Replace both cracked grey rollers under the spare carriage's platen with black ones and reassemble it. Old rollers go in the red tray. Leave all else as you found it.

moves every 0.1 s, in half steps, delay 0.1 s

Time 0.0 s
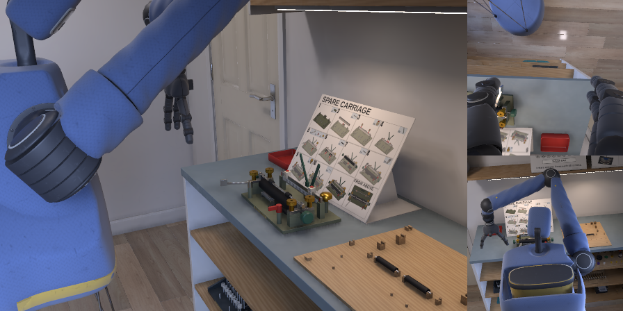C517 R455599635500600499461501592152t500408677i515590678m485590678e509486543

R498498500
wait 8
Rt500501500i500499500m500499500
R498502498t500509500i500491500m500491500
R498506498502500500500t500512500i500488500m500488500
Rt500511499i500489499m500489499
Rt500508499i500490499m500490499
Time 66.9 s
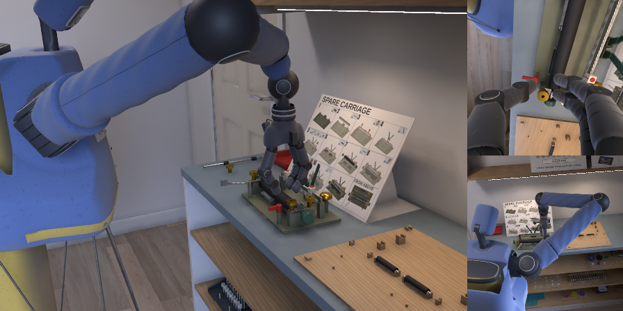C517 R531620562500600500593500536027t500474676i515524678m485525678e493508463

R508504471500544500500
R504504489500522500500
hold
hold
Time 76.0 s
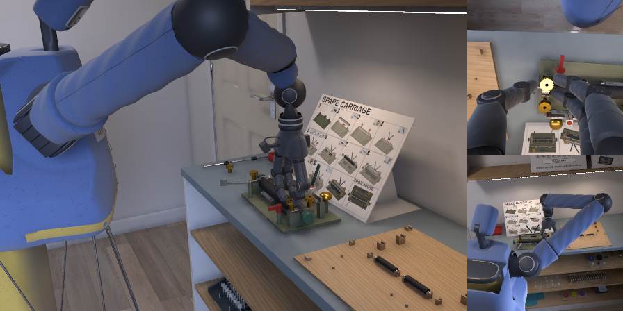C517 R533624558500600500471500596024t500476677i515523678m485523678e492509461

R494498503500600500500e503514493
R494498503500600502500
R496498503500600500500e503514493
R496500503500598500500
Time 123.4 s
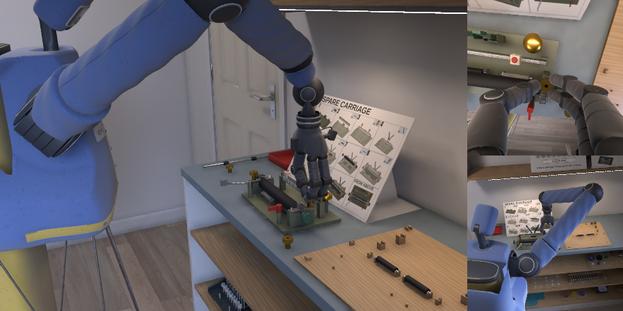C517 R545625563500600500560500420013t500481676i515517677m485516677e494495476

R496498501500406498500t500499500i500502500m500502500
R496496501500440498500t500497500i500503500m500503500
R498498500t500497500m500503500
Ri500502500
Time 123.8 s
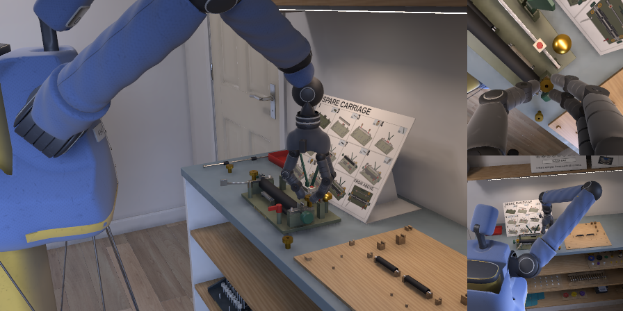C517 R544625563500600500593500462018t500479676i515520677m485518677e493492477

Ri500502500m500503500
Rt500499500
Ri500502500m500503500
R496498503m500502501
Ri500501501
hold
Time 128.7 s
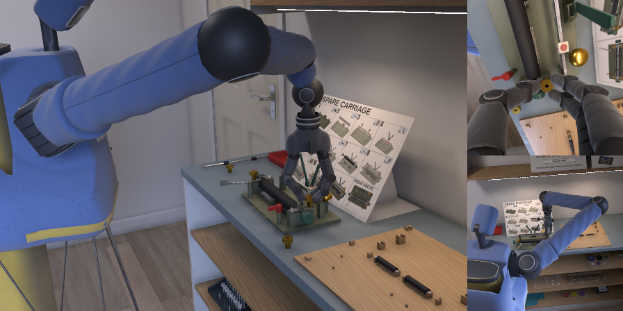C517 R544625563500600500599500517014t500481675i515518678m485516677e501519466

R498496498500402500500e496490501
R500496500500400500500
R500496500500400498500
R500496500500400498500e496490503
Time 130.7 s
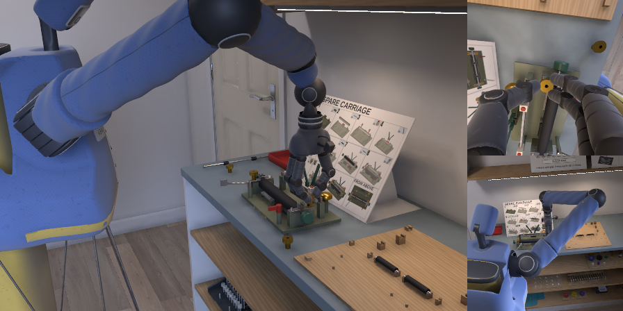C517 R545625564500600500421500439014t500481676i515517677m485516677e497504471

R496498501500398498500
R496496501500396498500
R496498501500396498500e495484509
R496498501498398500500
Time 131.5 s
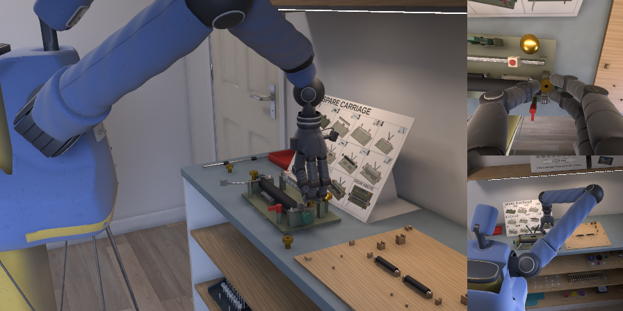C517 R545625563500600500553500415014t500480676i515517677m485515677e495496475

R496498501500402498500t500499500i500501500m500501500e495484509
R496498503500424500500t500498500i500502500m500502500
R496496501500462500500t500497500i500503500m500503500
Rm500503500
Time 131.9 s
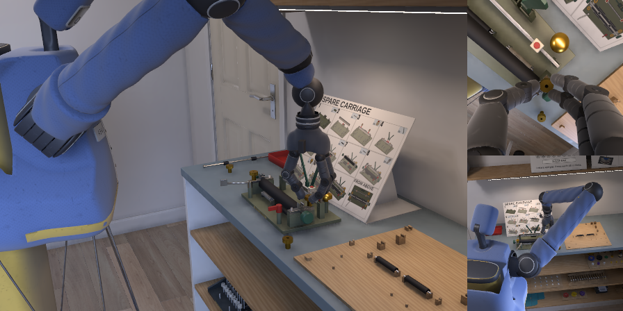C517 R544625563500600500592500461017t500479676i515520678m485517677e493493476

R498498502500498500500
hold
hold
R498494502500540500500e513540478
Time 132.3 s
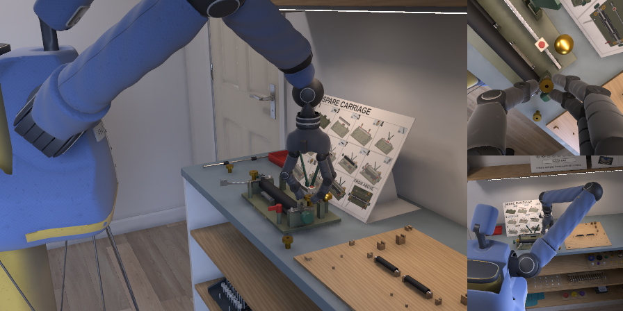C517 R544625563500600500593500463021t500477676i515521678m485519677e494493476

R498492502500580500500
R500496502500598500500
R501494504500600500500i500501500m500501500
R499494504500600500500t500499500m500502501
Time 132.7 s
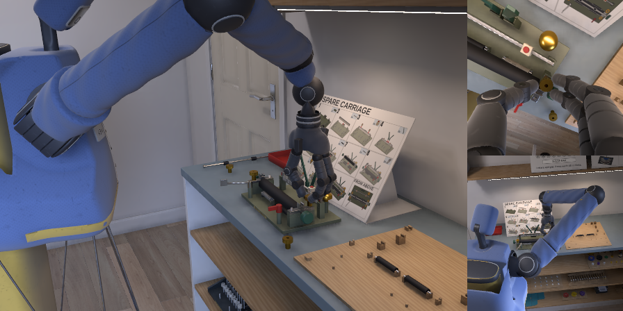C517 R545625563500600500560500420021t500477676i515521678m485520677e496501472

R500494502500600500500m500503501e505518491
R500498502500602502500i500501500
R500498502500602502500
R500498500500602500500e507520495
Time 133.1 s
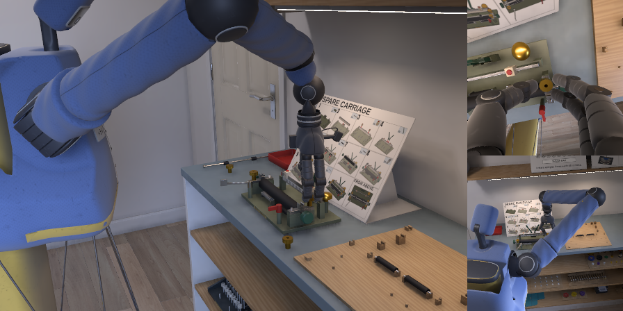C517 R545624564500600500501500400024t500476676i515522678m485522678e497504471

R500496500500602500500e504510497
R498498500500600500500e500500502
R500498500500596500500
R500498500500596500500e506516497
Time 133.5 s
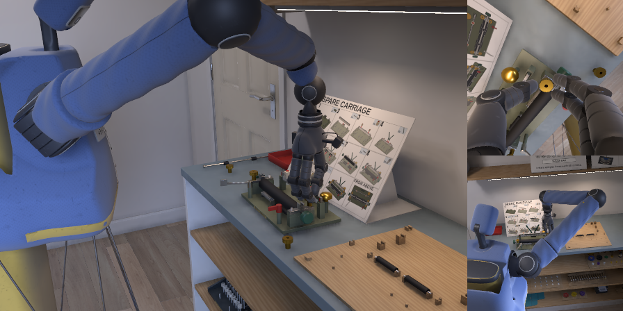C517 R545624563500600500427500431024t500476676i515523678m485522678e497505470

R500498500500596500500
R498496498500600500500e505518493
R498496498500598500500
R498496500500598500500e503516493
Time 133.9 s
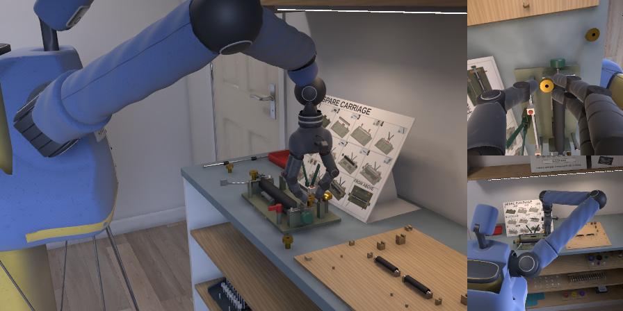C517 R546624563500600500400500495024t500476676i515523678m485522678e498509469

R498498500500598502500
R496498499500600502500e505518493
R496498499500600500500
R496496501500598500500e503516493
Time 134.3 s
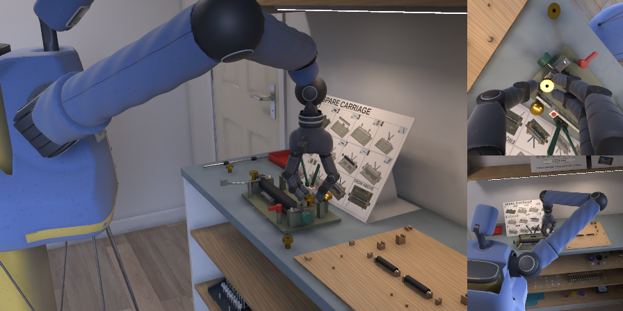C517 R546624562500600500421500561024t500476676i515523678m485522678e499512467

R494498501500600500500
R496498501500600500500e503516493
R496498501500598500500
R496496501500598500500e503514493
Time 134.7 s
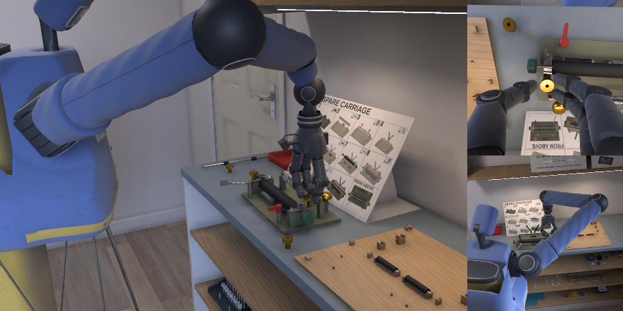C517 R545624562500600500472500596024t500476676i515523678m485522678e499514467

R494498501500598500500
R494496503500598500500e503516495
R495500505500598502500
R497500505500600502500e503514495
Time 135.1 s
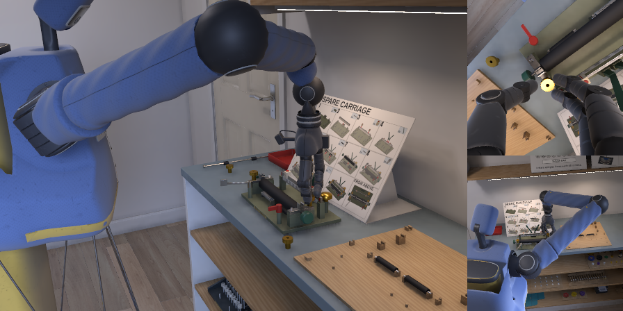C517 R545624562500600500549500587024t500476676i515523678m485522678e500517466

R496500503500598500500t500504500i500495500m500495500e500502498
R496500503500596500500e494484503
R497500505500596500500t500504500m500495500e498492502
R497500505500574500500t500501500i500499500m500500499
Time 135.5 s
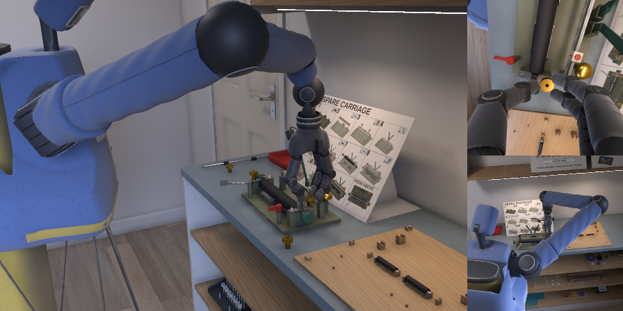C517 R544625563500600500594500534017t500479676i515519678m485519678e500515467

R498500502500538500500t500502499i500498499m500499499
R498498500t500505498i500496498m500496498
hold
Rt500503499i500498499m500498500
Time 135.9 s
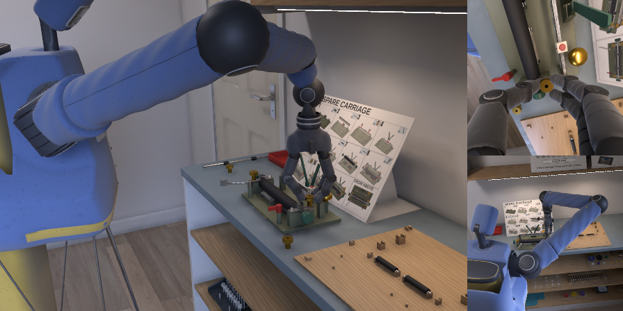C517 R544625563500600500600500509015t500480676i515518678m485517677e500516466

R498496500500478498500t500504499i500497499m500498500e498498498
R498496500500440498500
R498496500500412500500i500496499e496490501
R498498498500402500500t500505498i500495499m500497499
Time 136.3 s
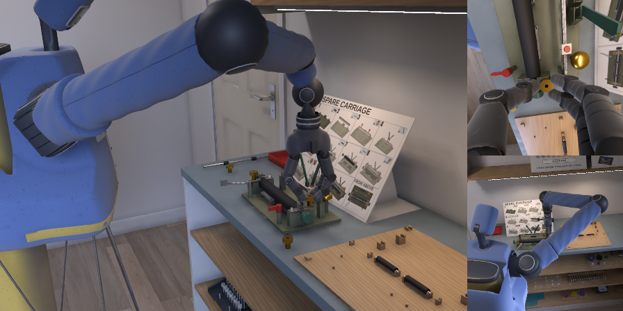C517 R544625563500600500593500536015t500481676i515519678m485517677e500515467

R500498500500402500500t500505498e496490503
R500496500500400500500i500494498m500496499
R500496500500402498500t500505498e497488505
R500498500500400498500t500506498i500494498m500496499
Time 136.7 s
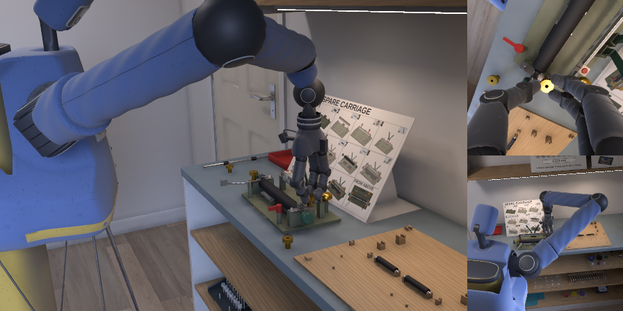C517 R545625562500600500555500583014t500481676i515518678m485517677e499513467

R498496500498400500500e497486505
R500496500498402500500
R500496502500402500500e497488505
R498498502500402498500
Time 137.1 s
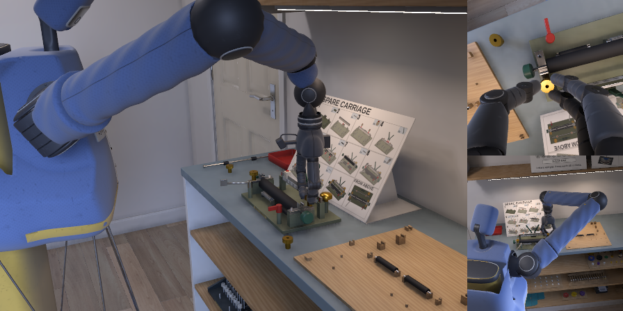C517 R545625562500600500486500599014t500482676i515519678m485517678e498510468

R498498502500402498500e497486507
R498496502500400498500
R498496502498402500500
R498498502498400500500e499488508
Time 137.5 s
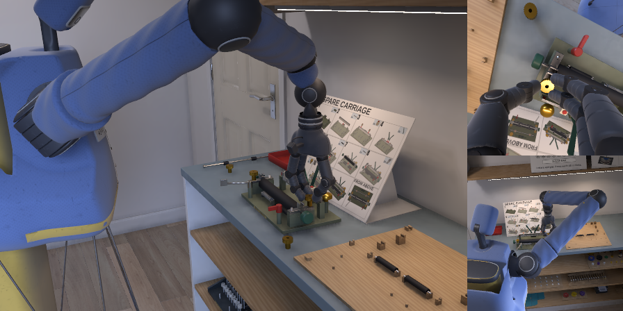C517 R546625563500600500425500566014t500481676i515518678m485517678e497506470

R498498502500402498500
R498496502500402498500e497486507
R498496502500398500500
R496498503500396500500e495482509
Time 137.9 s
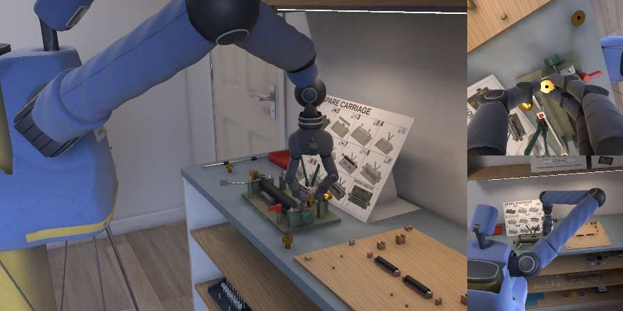C517 R546625563500600500400500492014t500481676i515518678m485517678e497502472

R496498503500398498500m500495498
R496496503500398498500
R496496503500398498500e495484509
R496498503500396498500
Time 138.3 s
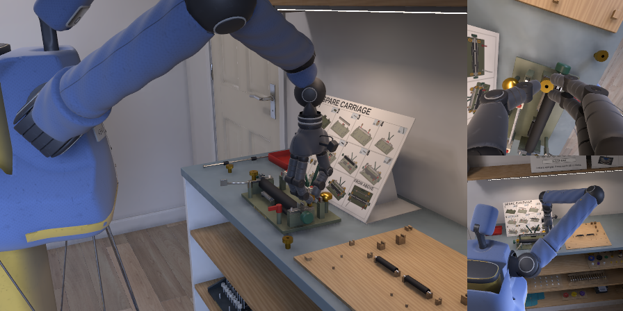C517 R545625564500600500425500434014t500481676i515518678m485516677e496500474

R496496503500396498500
R496496501500396500500e496484511
R496498501500398500500
R496496503500396498500e494480513
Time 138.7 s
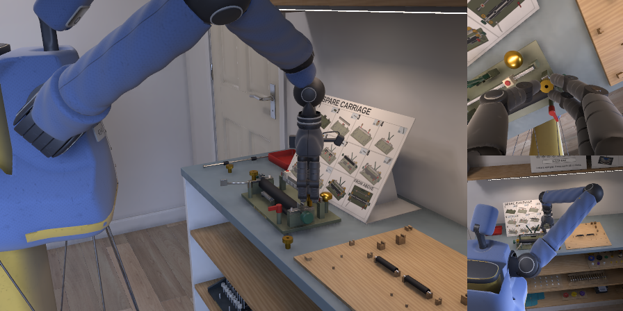C517 R545625564500600500500500400014t500481676i515517678m485516677e494494476

R496496501500398498500
R496496501500398498500t500505498i500497499m500497499
R496498501500396500500t500502500i500499500m500499500e494482511
R496498501500396500500t500499500i500501500m500501500
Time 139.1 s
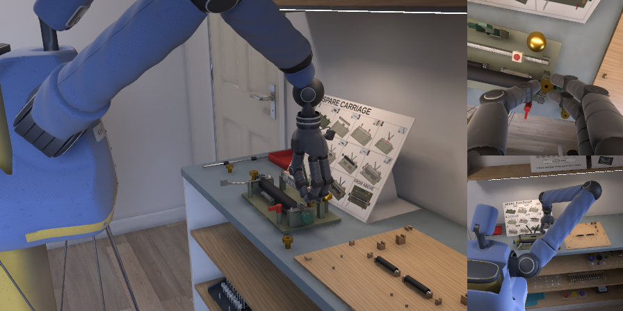C517 R545625563500600500567500426014t500480676i515518678m485516677e493490479

R496496501500422500500t500498500i500502500m500502500
R496498503500464500500t500497500i500503500m500503500
R498498502t500497500
Rt500498500m500502500
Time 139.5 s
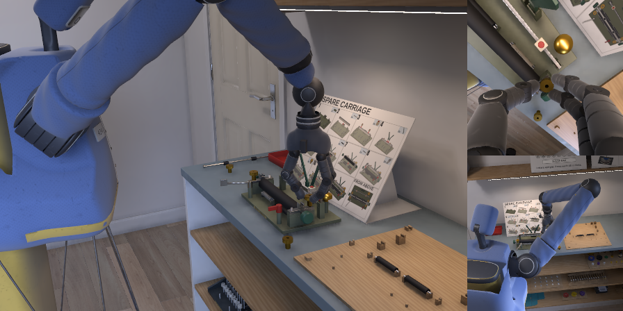C517 R544625563500600500593500462019t500478676i515521678m485519677e492488480

hold
R496496503500524498500e513536478
R499494504500562498500e526576454
R500494502500588500500
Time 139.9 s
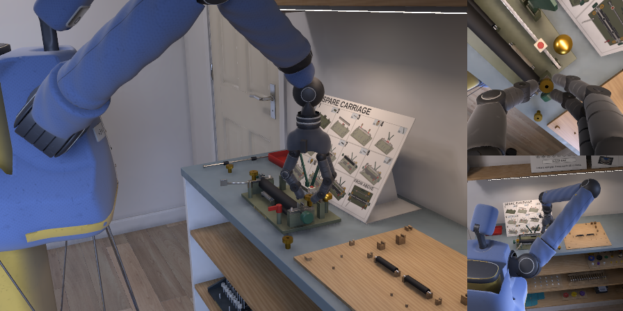C517 R544625564501600500587499452022t500477676i515521678m485520677e494495476

R500496502500598502500
R499492506500600500500i500501500m500501500
R499494504498602500500m500502500
R500496502500600500500t500499500e507520493
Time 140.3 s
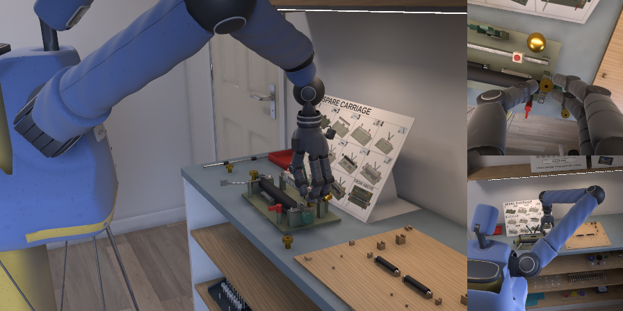C517 R545624564500600500543500410022t500477676i515521678m485520677e496500473

R500498500500600500500i500501500
R500498502500602500500
R500498502500600500500e507520493
R500498502500596500500
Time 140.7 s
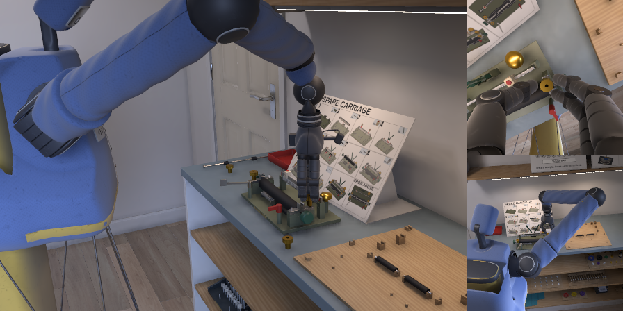C517 R545624564500600500463500407024t500476676i515523678m485522677e497505471

R500496500500594500500e501508496
R500498500500596500500e500502498
R500496500500598500500
R498498498500598500500e505518491
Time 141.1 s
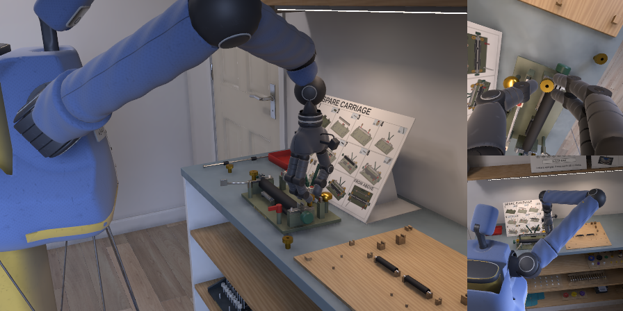C517 R546624564500600500417500445024t500476676i515523678m485522677e498505471

R498498498500600500500
R498496498500600500500e503516492
R498498498500600500500
R498496500500602500500e503516492
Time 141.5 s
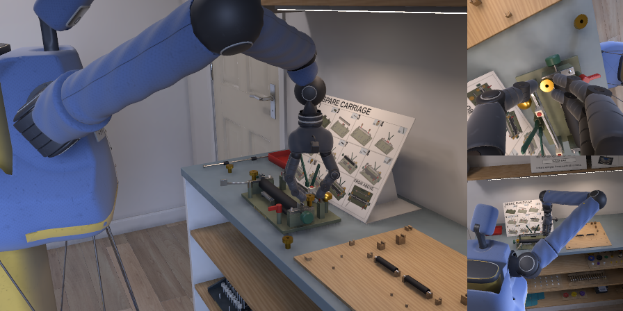C517 R546624563500600500401500513024t500476676i515523678m485522677e498508469

R496498501500602500500
R496498501500600500500e505518493
R496498501500600502500
R496496501500600500500e503516492
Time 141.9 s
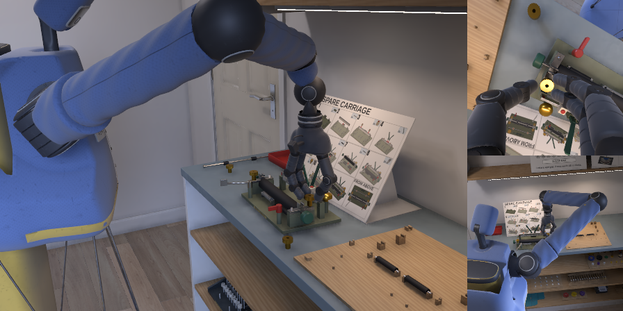C517 R546624563501600500435501576024t500476676i515523678m485522677e499511468

R494498499500600500500
R494498501500600500500e503516493
R494500503500600500500
R496500503500602500500t500503500i500497500m500498500e503516493
